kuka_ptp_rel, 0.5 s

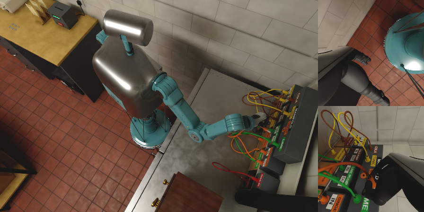R joints -3 51 83 114 48 -100 -59, 200 -716 1387, 14 -72 -68, 99 5 15, 4, tips 19 33 107, 18 59 108, 7 46 62. L joints 5 6 -33 26 17 -39 25, 93 230 658, -75 -4 -66, -65 -16 75, 96, tips 15 12 123, 21 -106 124, 4 -106 125. Torso joints 525. Base. Camera -298 -560 2282, 25 30 -92, 70 -71 -5

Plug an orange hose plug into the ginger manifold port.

R: PTP_REL {A1 0.84, A2 9.46, A3 -10.85, A4 -16.48, A5 9.48, A6 -2.49, A7 0.38}
R: GRIP(0.0)
L: PTP_REL {A1 -0.04, A2 0.02, A3 -0.01, A4 0.09, A5 -0.03, A6 -0.03, A7 0.04}
